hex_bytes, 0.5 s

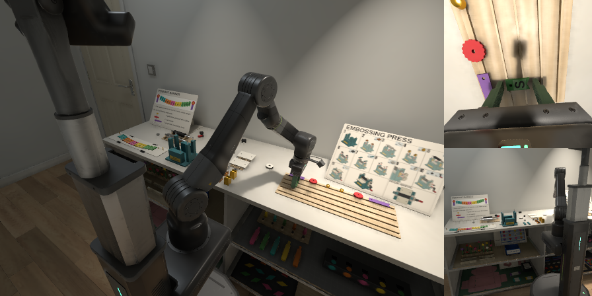R 371 627 788, 0 100 0, -56 0 -83, 57. Base. Camera 654, 1 49 87, 100 -1 0

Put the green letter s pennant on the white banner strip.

7FF7FE7F580B80A801AE3800800800
